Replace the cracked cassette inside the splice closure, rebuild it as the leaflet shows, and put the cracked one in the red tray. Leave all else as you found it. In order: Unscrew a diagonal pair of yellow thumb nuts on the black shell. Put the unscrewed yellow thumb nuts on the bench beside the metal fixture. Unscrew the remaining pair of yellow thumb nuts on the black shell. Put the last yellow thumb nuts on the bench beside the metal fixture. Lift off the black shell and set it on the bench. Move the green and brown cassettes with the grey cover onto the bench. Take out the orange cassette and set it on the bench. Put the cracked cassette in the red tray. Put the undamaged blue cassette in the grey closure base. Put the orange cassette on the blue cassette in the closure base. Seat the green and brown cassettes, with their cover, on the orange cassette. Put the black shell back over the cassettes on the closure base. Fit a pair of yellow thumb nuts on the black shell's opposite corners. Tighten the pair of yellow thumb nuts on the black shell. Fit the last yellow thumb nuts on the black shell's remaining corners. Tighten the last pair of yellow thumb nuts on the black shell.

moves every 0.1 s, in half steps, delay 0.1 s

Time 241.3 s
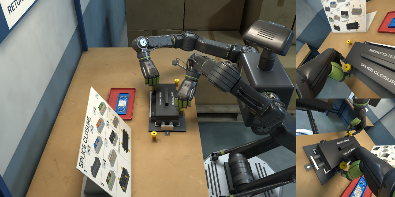C538 R503723556501600500547499412017t515524624i515569626m507543574r490540566l479539559e552690609 L535723511500600500552500585016t515475624i515431625m506457574r490460566l479461559e564647464

hold
R503498500
L500500500
hold
hold
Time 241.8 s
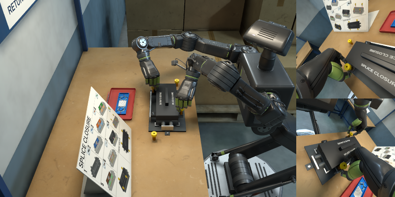C538 R503723556501600501548500412017t515524624i515569626m507543574r490540566l479539559e552689608 L535723511500600500552500585016t515475624i515431625m506457574r490460566l479461559e564647465

R501498499500502503500t500507501i500494500 L501496499500502500500t500495500i500507500
R501498499500504503500t500510501 L500496497500506500500i500509500
R503498500499510501500t500505500i500494500 L501498499500512500500t500495500i500504500
R504498499500522500500i500497499 L503498500500522500500t500499500e507496487
R501498499500556500500t501507497i501492497r500500499l500500499e526496559 L503500500500556500500t500493498i501506498r500500499
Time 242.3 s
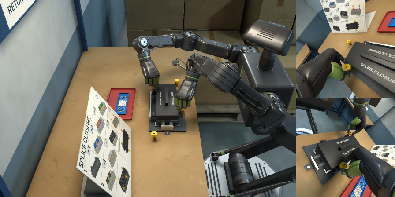C538 R503723556500600500539500408011t514528625i515564626m507543574r490540566l479539559e553690612 L535723511501600499560500580011t515472625i515435626m506457574r490460566l479461559e565647463

R501498499501592501500t502514496i502487496m500500497r500500497l500500497 L501500499501590501500t500489496i501512496m500500497r500500497l500500497
R503498500499606501500t502517495i502485496l501500497 L503498497501604501500t500486496i502515496
R501496499499606501500m500500497r500500497e550464569 L501498499500604500500i502514496m500500497r500500497e517534397
R501496499499598501500t503515496m500500497r500500497l501501497e546444545 L501498499499598501500m500500497r500500497l501499498
R501498499499590501500m500500497 L503498497501590501500t500486496m500500497l501499498
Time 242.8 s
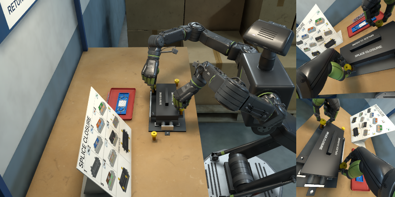C538 R503723556500600501452501412009t514529624i515563626m507543570r490540562l479539556e565682630 L535723512501600499600499502009t516471624i515437625m506457570r490460562l479460556e569654438

R501498499499586501500m500500497r500500497l500500498 L503498497501586501500m500500497r500500497l501499498
R501498499499586501500m500500497r500501497l500500498 L501498499500584500500m500500497r500500497l500500498e519552429
R501498499499586501500 L501498499500584500500
R501498499499576501500t504516496m500500497r500501497l500501498 L501498499501574499500m500500497r500499497l500500498
R501498499500564500500e494462463 L501498499501562499500
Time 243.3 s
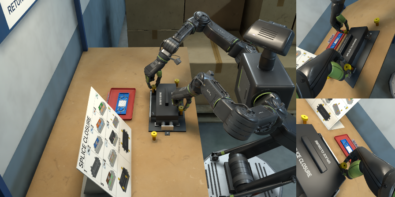C538 R503723556499600500404499471009t513529624i515563626m507544566r490541558l479540552e569669628 L535723512500600499573499431009t516470624i515436625m506456566r490460558l479460553e572668421

R501498499500556500500 L501498499501554499500
R501498499500554500500m500501498r500501499l500501499 L501498499501552499500i502514495m500499498r499499499l500499499
R501498499500554500500 L501498501500554500500
R501498499501554499500e485476449 L501498501500554500500e486524503
R501498499501554499500 L503498500500554500500t498487496r500498499
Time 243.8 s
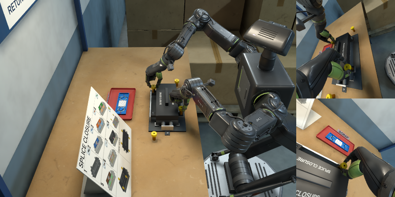C538 R503723556499600500401499516010t512529625i515563626m507545563r490542556l478541551e566663620 L535723512500600499535499406010t517471624i515437625m506456563r490459556l478459551e570675419

R501498499500554500500t507516495r499501499l500501500 L503498500500554500500
R501498499500554500500 L503498500500554500500
R503498500501556499500 L501498501500554500500
R503498500501556499500t509516496i502487496e485494444 L503498500500554500500
R503498497500554500500 L503498500500552500500e472510529
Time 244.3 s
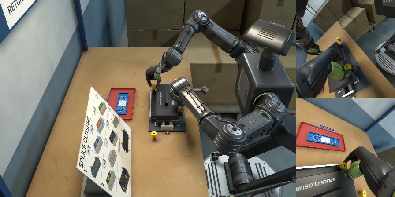C538 R503723556499600500425499566010t510529624i515563626m507545563r489543556l478542551e562659604 L535723512500600500480500402010t519470624i515436625m506456563r490457556l478459551e563683424

R503496497500544500500t512516496 L503498500500542500500t495488496i503515495m500499500
R500498497500530500500 L499498501500528500500
R500498497499522499500 L499498501500520500500t494487496
R500498497499518499500 L499498501500518500500
R499498496500518500500 L499500501499518501500
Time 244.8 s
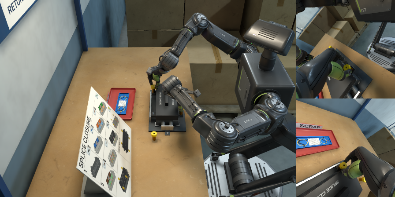C538 R503723557499600500446499584009t510530624i515563626m507545563r489543556l478542551e560660597 L536723512501600500454501411009t519470624i516438625m506455563r490457556l478459551e559684428

R500498500500500500500 L500498500500500500500
L500498500t492488496i502513496
R500498500
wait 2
R501498501500500500500
hold
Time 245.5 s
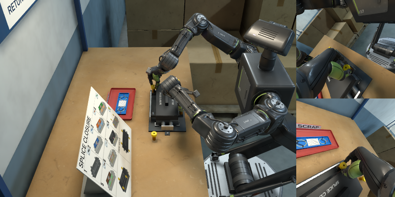C538 R504723557499600500445499584008t510530624i516562625m507545563r489543556l478542551e560660598 L536723511501600501454501411009t518469624i516437625m506455563r490457556l478459551e559685428

hold
Lt492488497i502514496
hold
Rt506508498i500494498 Lt496494498i501507498
R499498499t499500500i500499500 Lt500500499i501500500
Rt500498500i500502500 Lt500502500i500498500
Rt501496500i500504500 Lt499504500i500496500
Rt504491500i500511500m500500502r500499502l500499501 Lt498507500i500493500m500501503r500501502l500501502
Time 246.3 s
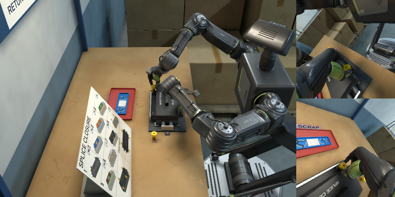C538 R503723557498600500445499584012t509527624i515563626m507545563r489543556l478542551e560659598 L536723511501600501454501411012t519471624i516435625m506455563r490457556l478459551e559685428

Rt506491500i500509500m500497504r501497503l501498505 Lt497508500i500492500m500501506r500503503l500501504
R503498500t505495500m500498507r500498506l500499503 Lt498505500i500495500r500501505l500501503
Rt503499500m499499507r500499504l501498505 Lt498502500m500500506r500501503l501501505
Rt501502500m499501506l500500503 Lm500500505r500499505
Rm499501504r500500502 Lm500501505r500501505l501501504
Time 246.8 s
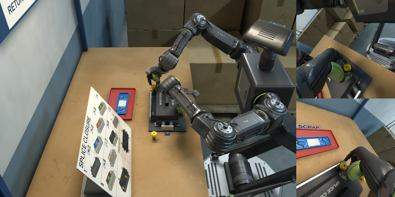C538 R503723557499600500445499584023t515519624i515573625m506542570r490540561l478540556e560660597 L536723511501600500454501411022t516479624i516427625m506456570r490459561l478460556e559685428

R501488501m500501503r500500502l500500502 L503488503l500500502
R501468501 L503468503r500500502
R507450507500492500500r500500502 L497452497500490500500r500500501l500500501
R517442514500480500500r500500502l501500501 L486444486500476500500
R531454528499458499500r500500502 L470456473499454501500e528476474
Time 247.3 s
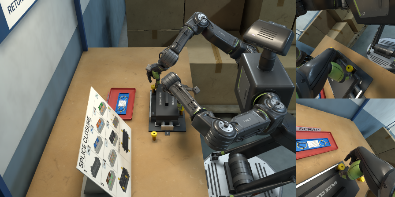C538 R504716557499600500442499581023t515521624i515573625m506543574r490540564l478540558e563656601 L535716511501600500459501409022t516479624i516427625m506457574r490459566l479461560e560681427

R549480542499432499500r500500502 L453480459499432501500e541484459
R559500555500416500500l500499501e562510634 L444500451500416500500e546490453
R563506556500412500500e571530639 L440506450500412500500e546490459
R563506556499410499500e578552635 L440506447499412501500e541488467
R561506555500410497500e583568624 L439506445499410501500e534486477
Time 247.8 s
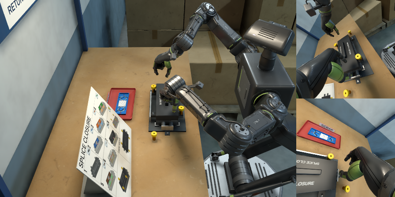C538 R518713569500600500403500525023t515521624i515573625m506543574r490540566l478539560e581661635 L520713499501600500528500404022t516479624i516427625m506457574r490460566l479461560e571677417

R561508555501412499500e584576605 L439508448499412501500e525482486
R563512553500412500500e584582588 L440510450499412501500e516480496
R554526548499422499500e573576566 L449524455499422501500e507486501
R540550536500438497500 L460548464499440501500e497498503
R526560522501460499500 L474560478499462501500e493508501
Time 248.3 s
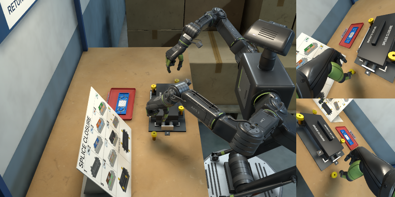C538 R534718582500600499413500450023t515521624i515573625m506543574r490540566l478539560e601681656 L505718486501600500587499451022t516479624i516427625m506457574r490460566l479461560e575674415

R513554510500482500500 L489554489499484501500e494510500
R506536503 L499536496499496501500
L501514499
R501500499
hold
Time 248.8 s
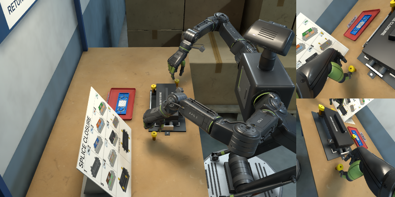C538 R536728584501600499421500439023t515521624i515573625m506543574r490540566l478539560e603685658 L502728483500600499592499462022t516479624i516427625m506457574r490460566l479461560e574676415

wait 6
R503498500
hold
hold
hold
R503514500 L503516500
R504532501 L503532500
R503536500501498499500 L501536499
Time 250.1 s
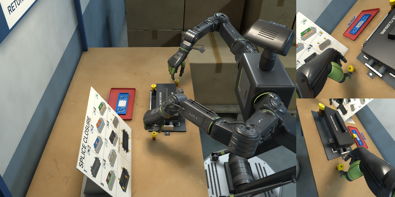C538 R537732584501600499421500439023t515521624i515573625m506543574r490540566l478539560e603686658 L502732483500600499592499461022t516479624i516427625m506457574r490460566l479461560e573678415

R501530501 L501530499
R501516499 L501516499
R503504500 L503504500
hold
hold
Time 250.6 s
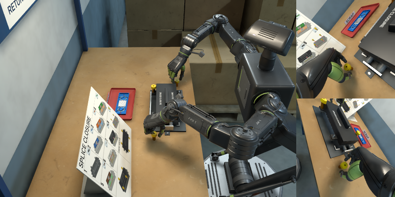C538 R537736585501600500421501439023t515521624i515573625m506543574r490540566l478539560e603688658 L503736483500600499592499462022t516479624i516427625m506457574r490460566l479461560e573679415

hold
Rt500511500i500488500 Lt500489500i500511500
hold
Rt499511500i500488500 Lt499489500i500511500
Rt500500499i500497499 Lt500499499i500503499
Rt501505498i501492497m500500499r500500499l501501499 Lt500494498i501508497m500500498r500500498l500500498
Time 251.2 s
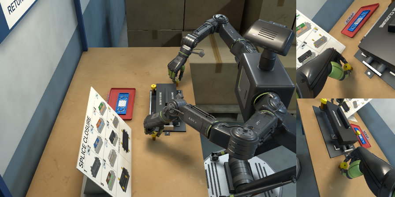C538 R537736585501600500421501439012t515528625i515565627m506544574r490540566l478539560e603688658 L503736483500600499592499462011t515472625i515435626m507457574r490460566l479461560e573679415

Rt502511496i502487495m500500497r500500497l501500497 Lt501488496i502513495m500500497r500500497l501500497
Rt502515496i502486496l501500497 Lt501487496m500500497
Rm500500497r500500497l501500497 Lt502485496i502512497m500500497r500500497l501499497
R501486499m500500497r500500497l501501497 L501486499m500500497r500500497
R501466499m500500497 L501466499t501486497m500500497l500500498
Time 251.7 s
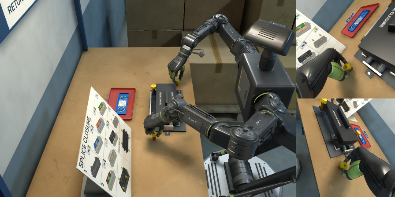C538 R537735585501600500421501439011t515528624i515563625m506544570r490540562l479539556e603687658 L503736483500600499592499461010t516471624i516436625m507457570r490460561l479460556e573679415

R503446497m500500497r500500497l500500498 L500444500500498500500i502513496m500500497r500500497l500500498
R501432496500496500500m500500497r500501497l500500498 L501430504501494499500
R501426484500480500500 L502426516500480500500t500488497m500500497r500499497l500499498e497458520
R503426469500458500500m500500497r500501497l500501498 L502426530500460500500e488440541
R502442452500438500500 L500440548500438500500m500500497l500499498e472432565
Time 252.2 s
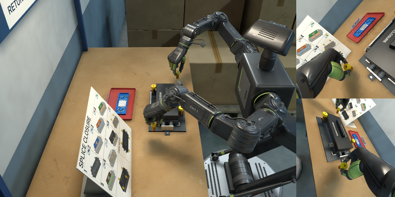C538 R537720582501600500428501431011t515528624i515563625m506544566r490541559l479540553e602683657 L502720486500600500596499472010t516471624i516436625m507456566r490459558l479460553e573673417

R502468438500420500500m500500497r500501498 L501466562500420500500m500499498r499499499e457432595
R501488431499410501500m500501498l500501499 L498486571500410500500e449436621
R501496428499406501500 L499496572500406500500e448448639
R501498428500408500500m500501499r499501499 L501498571500408500500t501487496m500499499r500499499l500499499e453466645
R504502431500412500500 L502502566500412500500e459486642
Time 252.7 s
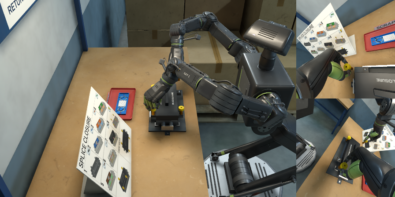C538 R536714563500600501507501400011t515528624i515563625m507545563r490542556l478541551e578678642 L502714505501600500583499556010t516471624i516436625m507455563r490458557l478459551e560655452

R505512443499430501500 L502512552500430500500
R502528466499460501500 L502528530500460500500
R503530486500484500500 L503530511500482500500
R503514494500496500500
hold
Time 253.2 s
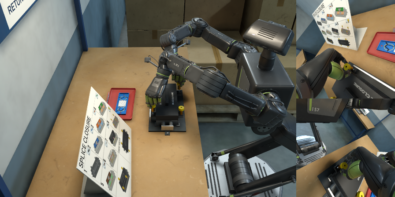C538 R536719555500600500541500409011t515528624i515563625m507545563r489542556l478542551e568681633 L502719513501600500558500582011t516471624i516436625m507455563r490458556l478458551e555657468

R503498500 L503498497
hold
hold
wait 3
R501500499 L503500500
R500504497 L501504501
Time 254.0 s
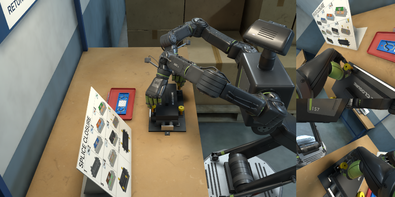C538 R536719555500600500541500409011t515528624i515563625m507545563r489542556l478542551e568681633 L502719512501600500558500581011t516471624i516436625m507455563r490458556l478458551e555657468

R500508497 L501508501
R501508499 L501508499
R503508497e501500501 L501506499
R503508497e500500500 L501506499
R501506499 L501506499
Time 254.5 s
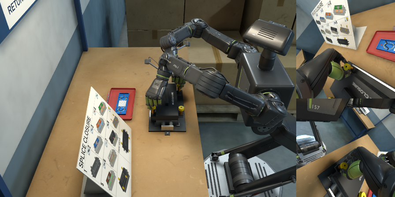C538 R536722555500600500541500409011t515528624i515563625m507545563r489542556l478542551e568682634 L502722513501600500558500581011t516471624i516436625m507455563r490458556l478458551e554659468

L501506499
L503504500
L503502500
hold
hold
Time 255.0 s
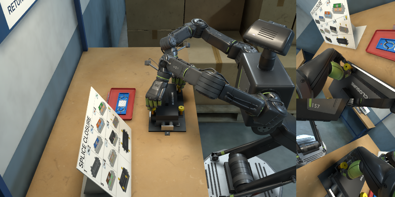C538 R536723555500600500541500409011t515529624i515564626m507545563r489542556l478542551e568682634 L502723513500600500558500581011t516471624i516436625m507455563r490458556l478458551e554659468

R501496499500510500500 L501498499500510500500
R501496499500524500500 L501498499500524500500
R501496499500558500500e536482532 L503498497500558500500e512492450
R500498500500588500500 L501498499500588500500
R503498500500596500500 L503498497500596500500t500492498i501509498r500499500
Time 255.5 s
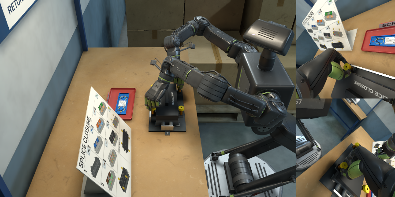C538 R536723555501600500501500400010t515529624i515564626m507545563r489542556l478542551e574679640 L502723513501600499586500551010t516470624i516436625m507455563r490458556l478458551e556658458

R501498499500592500500e550448521 L501498499501590501500t500493498i501507498e518518414
R501498499500586503500 L501498499501584501500t499492498i501509498
R501496499500582503500e534436491 L501498499500582500500t499490497i501511497
R501498499500580500500 L501498499501580499500t499494498i501507498
R501498499500580500500 L501498499501580499500t498492498i501509498e509540448
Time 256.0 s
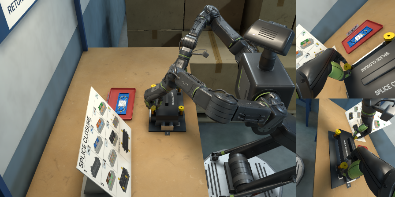C538 R536723554500600500429501430010t514529624i515564626m507545562r489542556l478542551e585664640 L502723513501600499596499473011t517471624i515435625m507455563r490457556l478458551e560666438

R501498499500582500500 L501498499501582501500t498494499i501507498
R503498500499584501500 L501498499501582501500t499492498i502509497
R501498499499586501500e488438427 L500498497500584500500t500490497i502510497
R501498499500586500500 L501498499500586500500t499489497i502512497
R501498499500590500500 L501498499500590500500t499487496i502513496
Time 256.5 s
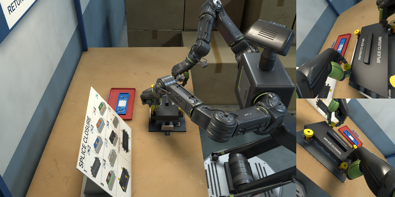C538 R536723555500600500400500500010t514529624i515563626m507545562r489542556l478542551e582648624 L502723513501600499550499413011t517471624i515436625m507455563r490457556l478458551e558679432

R501498499500596500500e479454396 L500498500500594500500
R503498500500600500500 L500498500500600500500i502514496
R503498500500604500500t505513497r500501500 L503498500500606500500
R501498499500608500500e458510420 L501498501500608500500t498488497
R501498499499608499500 L501498501499608499500
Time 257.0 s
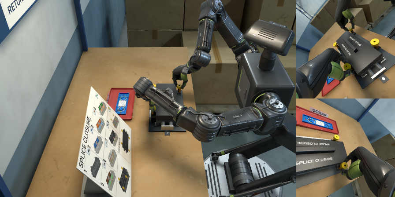C538 R536723555499600500442499582010t514529624i515564626m507545562r490543556l478542551e575642598 L502723513500600500459501409010t517470624i515435625m507455563r490457556l478458551e547689450

R503498500499584499500e467520454 L503498503499584499500
R504498499500542497500 L504498501497542500500
R503498497
L503498500497502500500
Lt497490497i502512496
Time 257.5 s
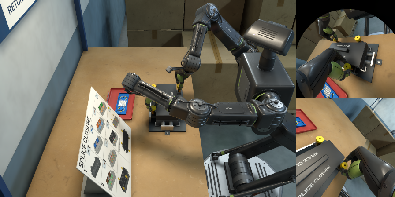C538 R536723555500600501477499597010t515529624i515564626m507545562r490543556l478542551e571644592 L502723513501600500428501431010t517470624i515436625m507455562r490457556l478458551e544689464

Lt496494498i501508498
R501498499500496500500t502506498i501493498 L503498500499496501500t498497499i500504499
R501496499499490501500t500499500i500499500 L504496501499490501500t501500500i500501500
R501496501499466501500t500498500i500502500 L503496500499466501500t501501500i500498500e511494455
R501496501499426499500t500496500i500503500 L501496501499426501500t501503500i500496500
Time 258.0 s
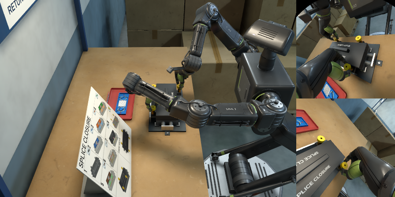C538 R536723555500600500465500594013t515527624i515566626m507545562r490543556l478542551e572644595 L502723513500600499437500423013t516472624i515434625m507455563r490457556l478458551e545688459

R503496500500400500500t500496500i500503500e519502575 L503496500501400501500i500497500
R503498500500392500500i500503500 L503496500501390501500
R503498500500394500500t500499500m500499505r500500503l500499503e521522599 L503498500501392501500t500501500m500501504r500502503l500502503
R503500503500402500500m500499506r500498506 L503498503503400500500t499501500m500502507r500501503l500501503e545458437
R501498501500408500500m500500506r500499504l501498506 L503496503503408500500m500502507r500502506l501502506
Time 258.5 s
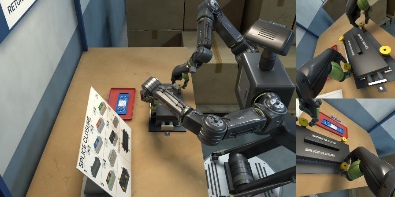C538 R536723554501600501403501525018t515524624i515569626m507544566r490542559l478541553e577649618 L502723513501600499527499404016t516475624i515432625m507456566r490458558l478459553e555682434

R501500501500412500500m500500502r500497504e522552592 L501496501501412501500m499500506r500500504l501500504
R501500501497414500500m500500502r500498504l500500503 L501498501501414501500m499500505r500501503l500500503
R501500501499416499500m500500502l500500502 L503498500501416501500m500500502r500500502l500500502
R501498501500418500500l500500502e516552555 L501498501500416500500t499500500m500500502r500500502e509440531
R501498501500418500500m500500502r500501502 L500496500500416500500r500500502
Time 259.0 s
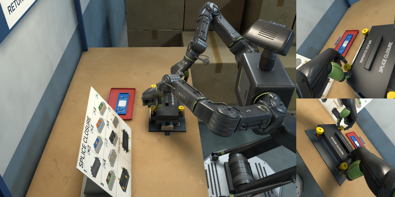C538 R536723554501600501415501447018t515524624i515570626m507544570r490540565l478539559e583663638 L502723513500600500588499453016t516475624i515431625m506457573r490459564l478460558e561667435

R501498501499418499500m500500502e492570534 L500496500500416500500r500500502l500500501
R501498499499416499500e473590524 L500498500500416500500
R500500500500412500500m499500502e459598507 L501498501500412500500r500501501e489462576
R501500501500404500500e452586489 L503498500501404499500r500501501l501501501
R503500500500398500500m500500502 L503498500501398499500
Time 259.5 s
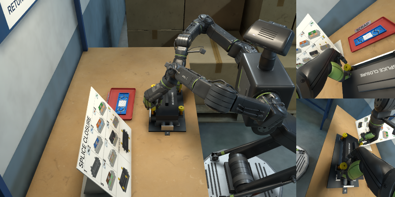C538 R536723555501600501481501402018t515524624i515570626m506544573r490540566l478539559e575685642 L502723513500600500595500533016t515475624i515431625m506457574r490460566l478460559e559657453

R501498499500392500500 L503498500500392500500e480494603
R503498497500390500500m500500501 L504500499499390499500
R503498497500388500500 L504500499500388497500
R503498497500400500500e448498424 L504500499500400497500e480532581
R503498497500440500500 L506500500500440497500
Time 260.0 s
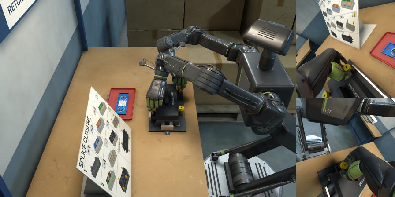C538 R536723555501600499572499430018t515524624i515570626m506544574r490540566l478539559e560691626 L501723513500600499524501597016t515475624i515431625m506457574r490460566l479461560e553660478

R503498497501478501500 L506498500
hold
L503498500500500500500
L501498499
hold
